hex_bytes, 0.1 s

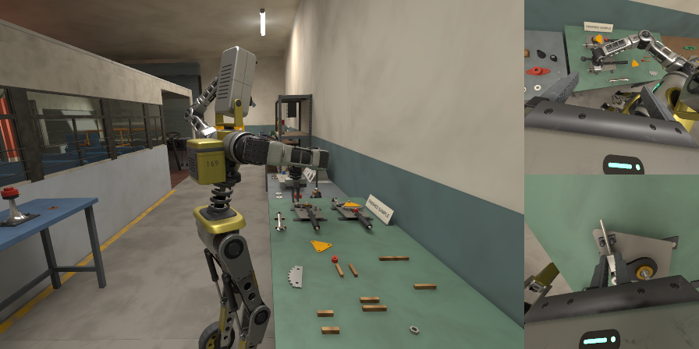R 171 440 1311, 0 100 0, 100 0 -1, 13. L -68 -78 1383, 63 70 -35, -37 -14 -92, 110. Base. Camera 495, -1 22 98, 100 2 0

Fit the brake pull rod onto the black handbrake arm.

80280480D800800800FED800800800800800800000800800800
